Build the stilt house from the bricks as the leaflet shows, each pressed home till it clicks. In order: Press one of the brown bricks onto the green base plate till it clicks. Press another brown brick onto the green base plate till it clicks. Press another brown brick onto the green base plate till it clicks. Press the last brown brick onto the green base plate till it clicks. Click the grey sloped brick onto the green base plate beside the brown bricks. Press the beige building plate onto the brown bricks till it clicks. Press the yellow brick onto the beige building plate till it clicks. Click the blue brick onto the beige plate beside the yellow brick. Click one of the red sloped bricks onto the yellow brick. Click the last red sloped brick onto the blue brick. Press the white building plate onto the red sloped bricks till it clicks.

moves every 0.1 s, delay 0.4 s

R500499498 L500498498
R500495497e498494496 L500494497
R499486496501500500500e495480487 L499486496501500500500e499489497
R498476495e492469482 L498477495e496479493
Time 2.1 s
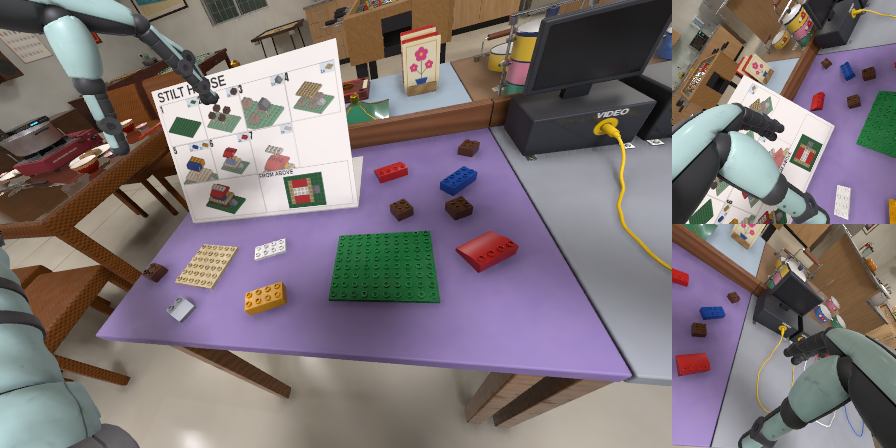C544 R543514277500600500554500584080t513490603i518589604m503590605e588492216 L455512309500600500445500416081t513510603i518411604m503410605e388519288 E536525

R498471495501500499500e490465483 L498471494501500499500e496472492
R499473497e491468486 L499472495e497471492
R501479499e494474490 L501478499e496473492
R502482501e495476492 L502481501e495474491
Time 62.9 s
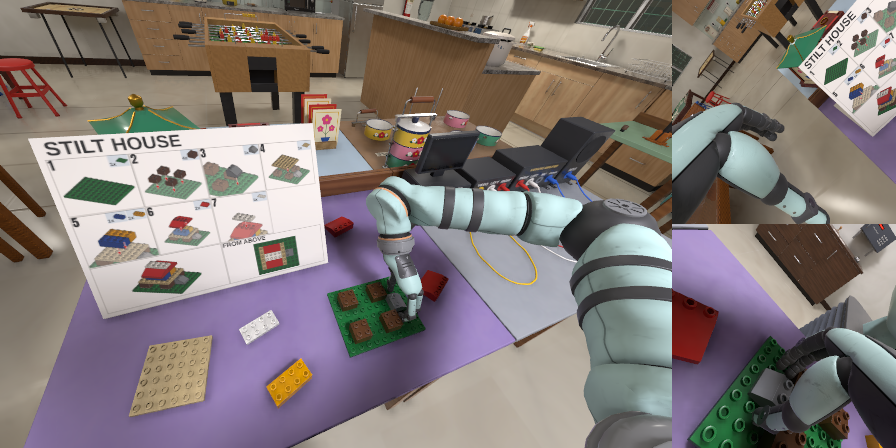C544 R542609311499600498534499406045t513510604i518568605m503568605e596549306 L399521258500600500534500406081t513510603i518411604m503410605e380521181 E479529

R456487484500502500500
R452492483500503500500
R452496482500504500500
R452499482500504500500e458522512
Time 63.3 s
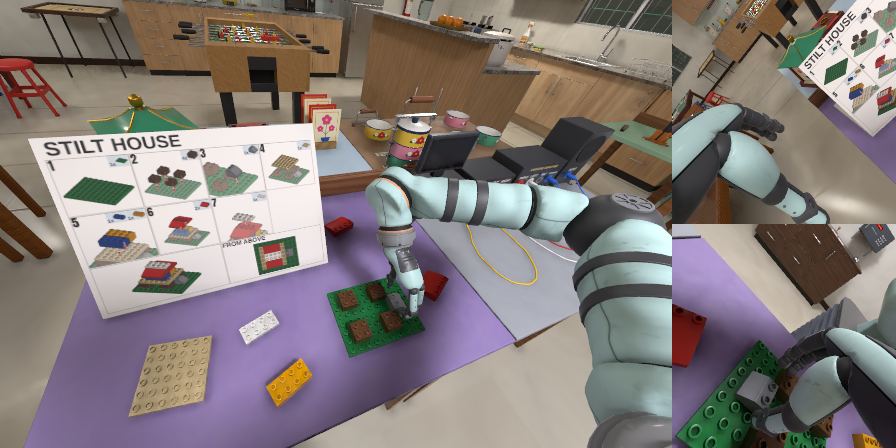C544 R538602310499600499534499406051t513508605i518571605m503571605e592548308 L399521258500600500534500406081t513510603i518411604m503410605e379521182 E479529

R452499482500504501500
R452499482500504501500
R452499482500504501500
R452499482500504501500
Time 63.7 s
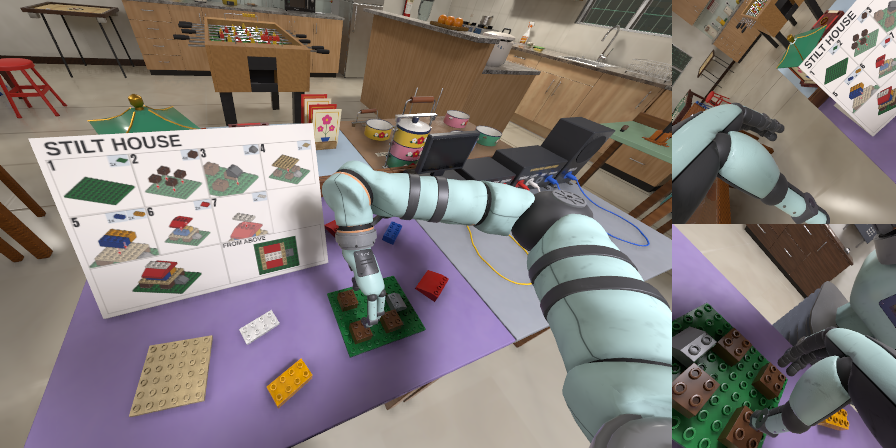C544 R517599303500600499530499404051t513507605i518572605m503571605e576555314 L399521258500600500534500406081t513510603i518411604m503410605e380521181 E479529

R452499482501504501500
R452500482501504500500
R451500482500504501500
R452499483500504501500
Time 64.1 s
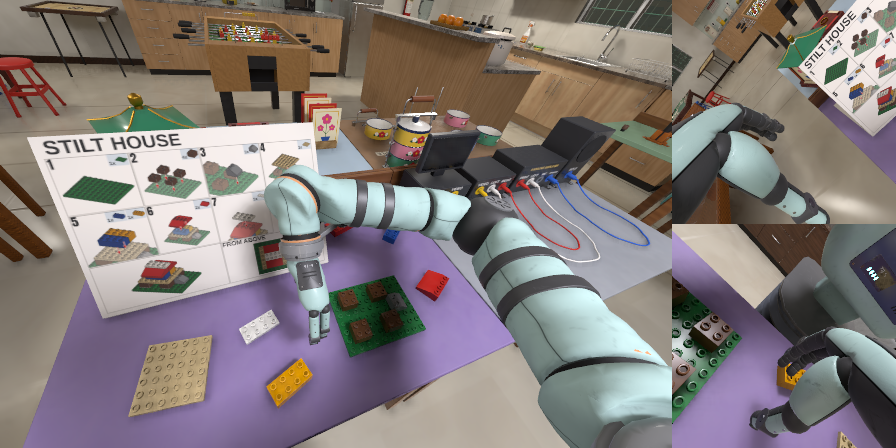C544 R495599295500600499524499403051t513507605i518572605m503571605e556561316 L399521257500600500534500406081t513510603i518411604m503410605e380521181 E479529

R452499483501503501500e453503484
R452500483501503501500
R456502484
R464503487500502501500
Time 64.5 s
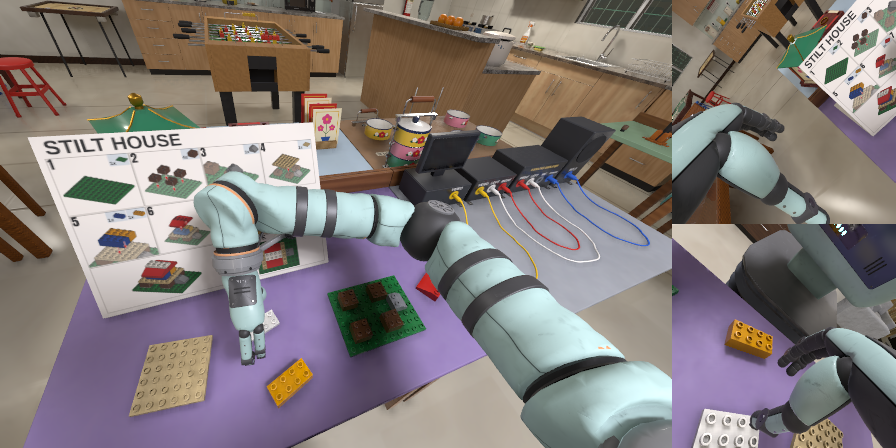C544 R474599287501600499519499402051t513507605i518572605m503571605e535563312 L399521257500600500534500406081t513510603i518411604m503410605e380521181 E479529

R475504491
R485506494501501501500
R493505497
hold
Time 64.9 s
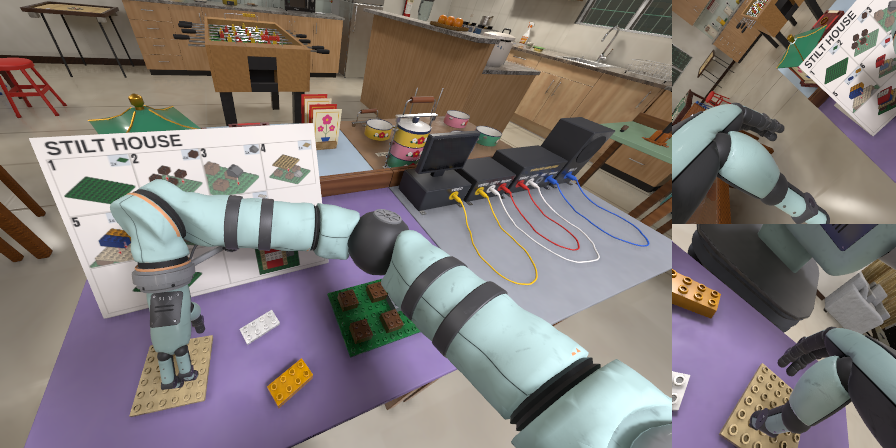C544 R454600280501600499516499401051t513507605i518572605m503571605e517562304 L399521258500600500534500406081t513510603i518411604m503410605e380521182 E479529

R501499499
hold
hold
R502507499500501501500
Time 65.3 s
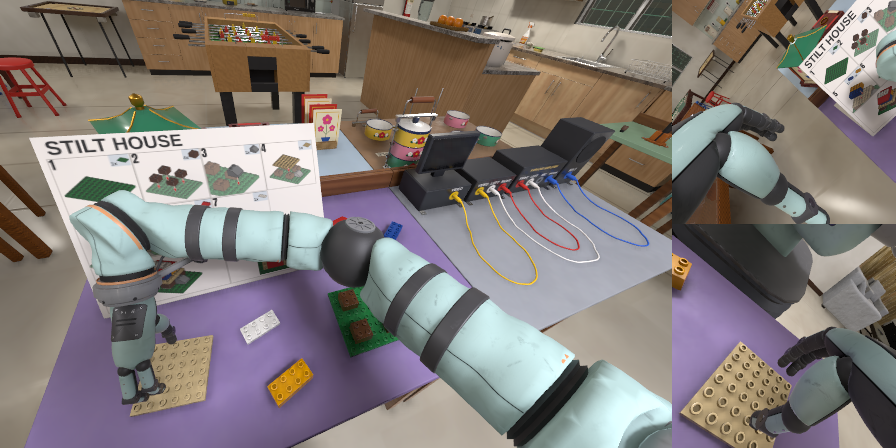C544 R448602278501600500514500401051t513507605i518572605m503571605e513562301 L399521258500600500534500406081t513510603i518411604m503410605e380521182 E479529

R502515499
R502516500500501501500
R502512500
R502508499
R501503499
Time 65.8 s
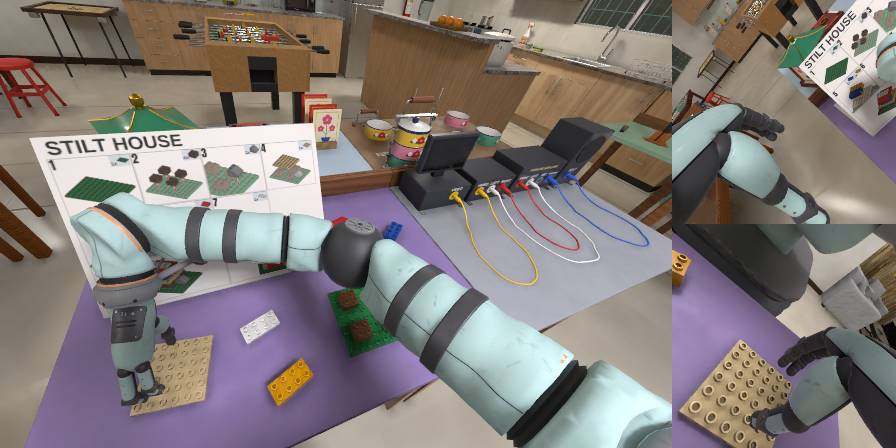C544 R448605278500600500513500401051t513507605i518572605m503571605e514565301 L399521258500600500534500406081t513510603i518411604m503410605e380521182 E479529

R501500499
hold
hold
Rt500503500i500497500m500497500
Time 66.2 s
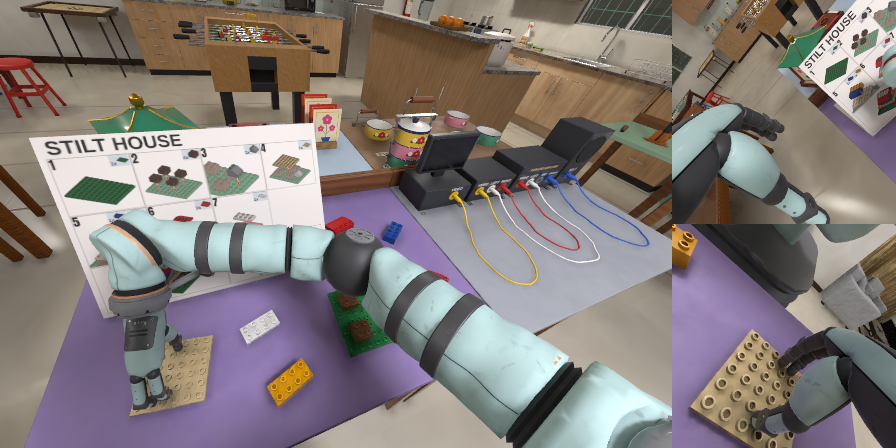C544 R448610278500600500513500401051t513507605i518572605m503571605e514567301 L399521258500600500534500406081t513510603i518411604m503410605e380521182 E479529

Rt500506500i500495500m500495500
hold
Rt500505500i500495500m500498500
Rt500499500i500495500m500501500
Rt499500500i500498500m501500500
Rt500505500i500498500m500498500
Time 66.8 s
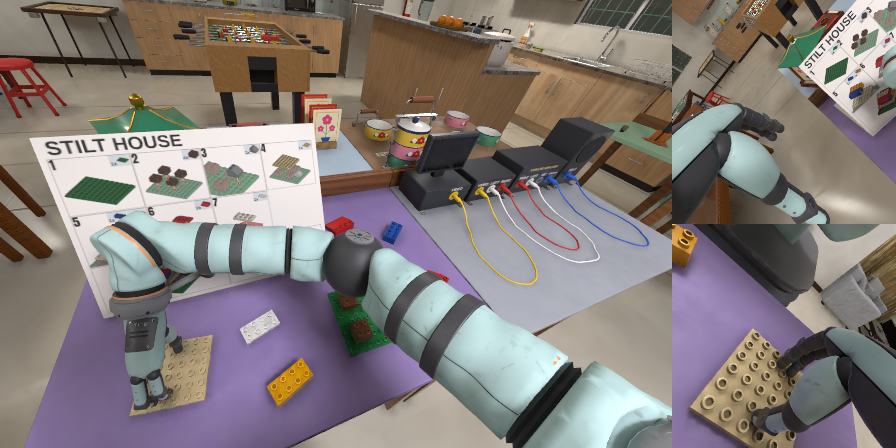C544 R448610278499600500513500401045t513510605i518568605m503568605e514567301 L399521258500600500534500406081t513510603i518411604m503410605e380521182 E479529

Rt500508500i500496500m500497500
hold
Rt500508499i500495499m500496499
Rt500509499i500495499
Rm501496500
R502498500i500496500
R502488500500498500500
R505477501500495500500
R516472504500490500500
R528473508500485500500
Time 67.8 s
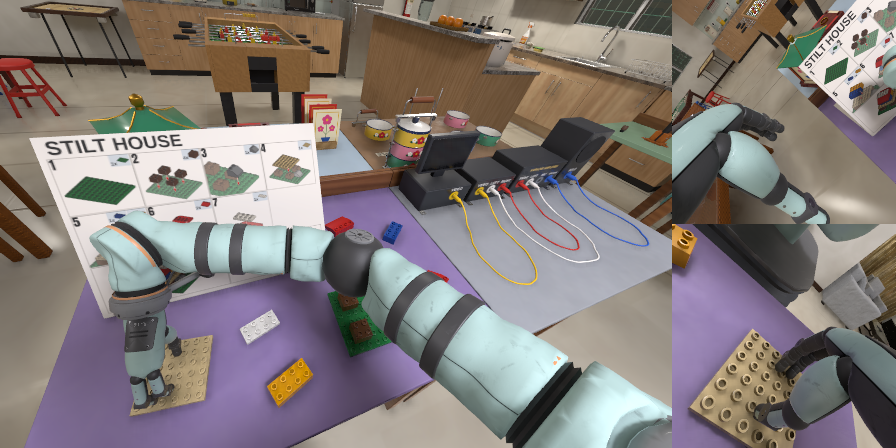C544 R448610278499600500513500401039t513514605i518563605m503567605e514567301 L399521258500600500534500406081t513510603i518411604m503410605e380521182 E479529

R536481511500481500500
R539489512499478500500
R539494512500477499500
R539497512500476499500e518484510
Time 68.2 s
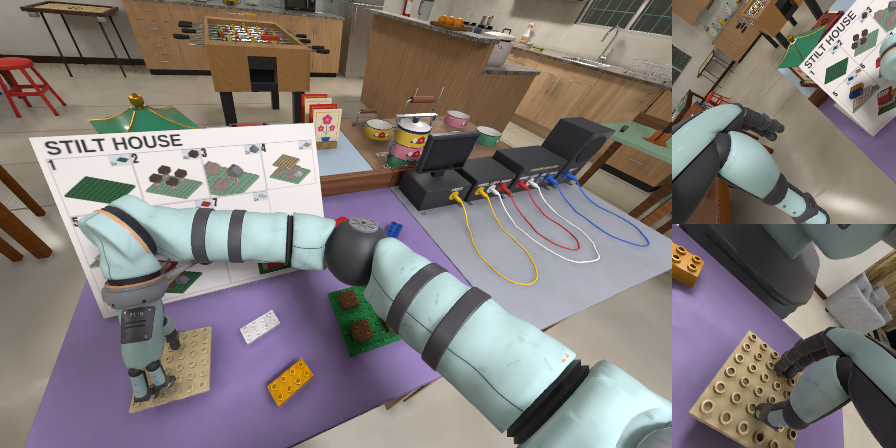C544 R452601280499600500524500403038t513515605i518562605m503567606e518559305 L399521258500600500534500406081t513510603i518411604m503410605e380521182 E479529

R538498512500476499500
R537499512500475499500
R537499511500475499500
R537498511500475499500
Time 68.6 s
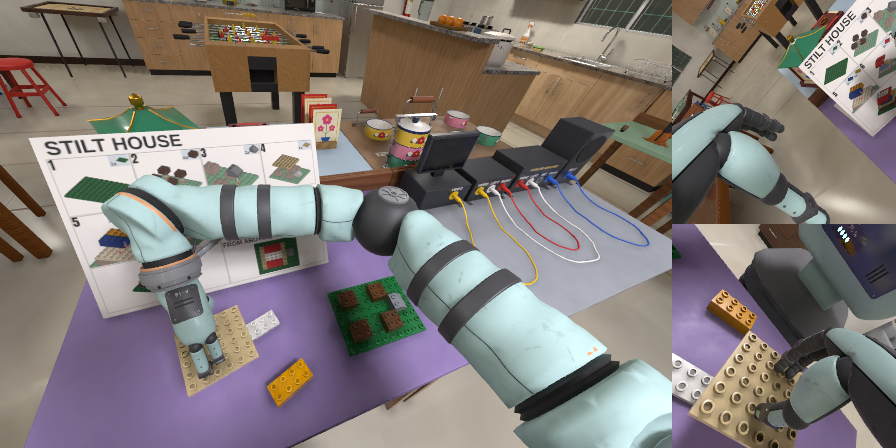C544 R468597285499600500554501416038t513515605i518562605m503567606e526551310 L399521258500600500534500406081t513510603i518411604m503410605e380521181 E479529

R537499511500474499500
R536499512500474499500
R537499512500475500500
R538499512500476500500
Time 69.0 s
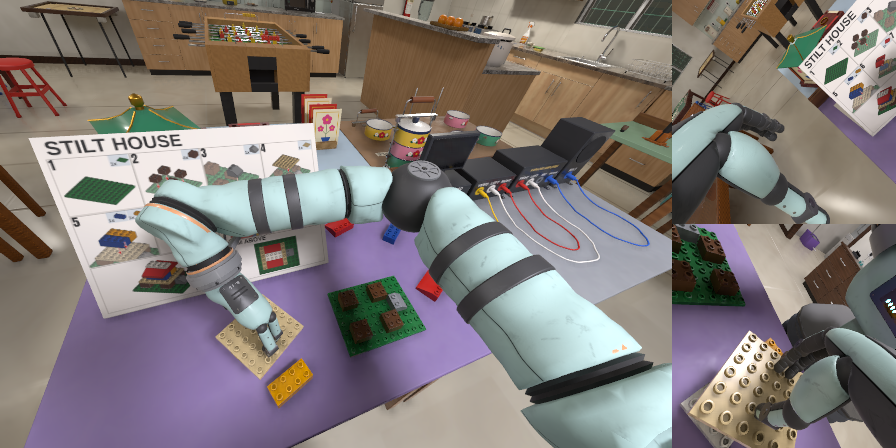C544 R484597291499600500581500441038t513515605i518562605m503567606e535542314 L399521258500600500534500406081t513510603i518411604m503410605e380521181 E479529

R538499512500476499500
R539499512500476499500
R540499512500478500500
R540500513500480500500
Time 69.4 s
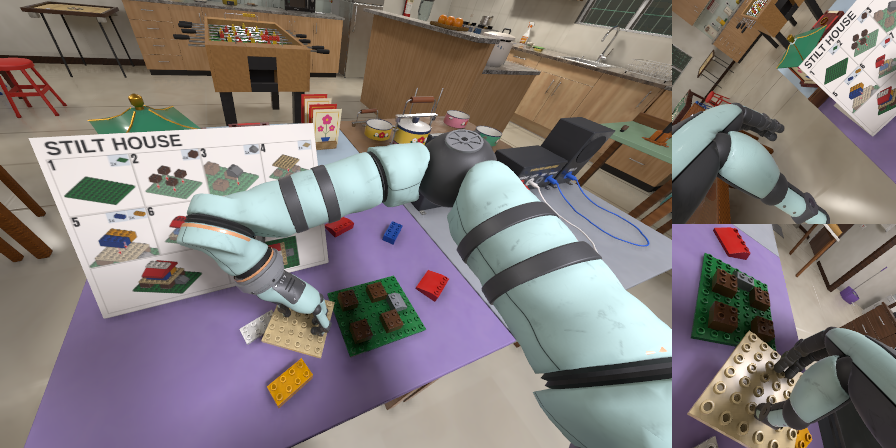C544 R500597296499600500597501475038t513515605i518562605m503567606e545532315 L399521258500600500534500406081t513510603i518411604m503410605e380521181 E479529

R535502511501483499500
R529503508501488499500e525496497
R520504506500493499500
R512505504500495500500
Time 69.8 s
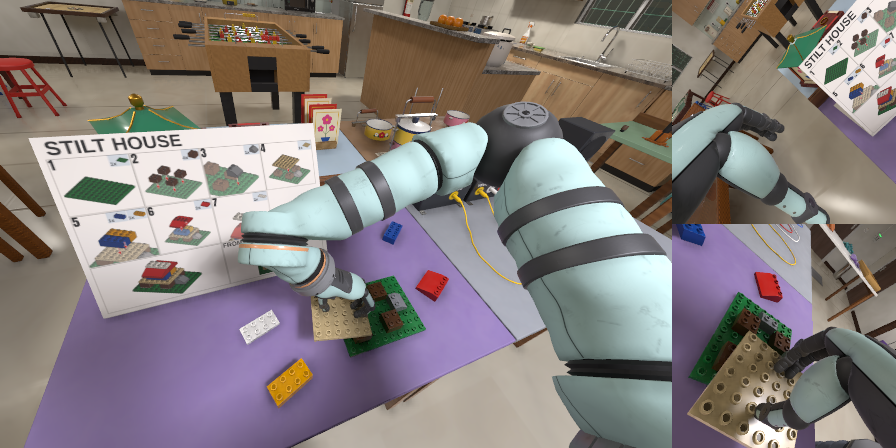C544 R516597302499600499600501509038t513515605i518562605m503567606e559524313 L399521258500600500534500406081t513510603i518411604m503410605e380521181 E479529

R505503501
R502500499
hold
hold
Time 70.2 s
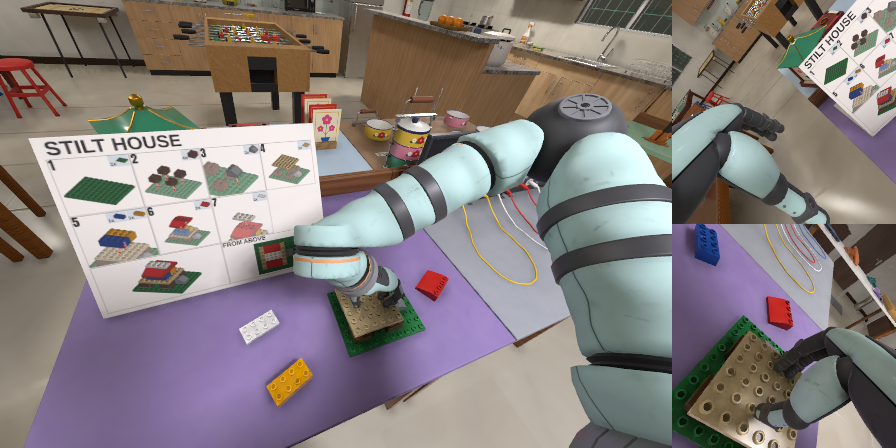C544 R527599305500600500597500525038t513515605i518562605m503567606e567523312 L399521258500600500534500406081t513510603i518411604m503410605e380521182 E479529

R502503500501503500500
R503507500503505500500
R503506500502504500500
R502502500
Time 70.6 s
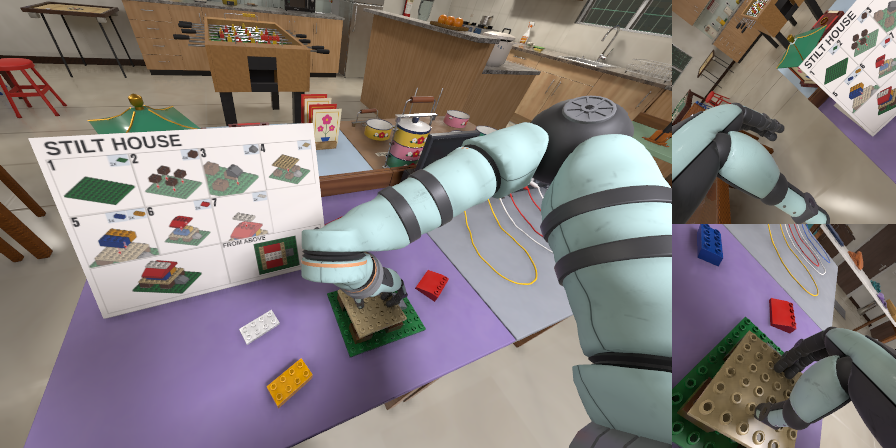C544 R528600305500600500596500527038t513515605i518562605m503567606e567523312 L399521258500600500534500406081t513510603i518411604m503410605e380521181 E479529

R501500500
R500500501
R499500500
R499501498
